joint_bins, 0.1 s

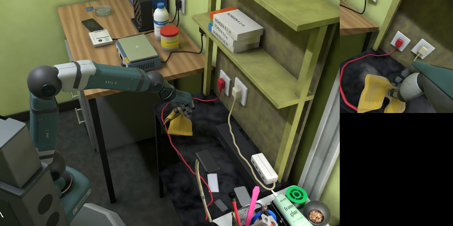R joints 40 5 109 28 11, 478 -320 755, 9 8 -99, 66 -75 0, 7, tips 15 36 125, 22 54 126, 4 61 124. Torso joints 254. Camera -496 -725 1672, 68 32 -66, 41 -91 -2

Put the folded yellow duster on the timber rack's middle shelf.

128 128 128 128 128 0 128 128 128 128 128 128 128 128 128 135
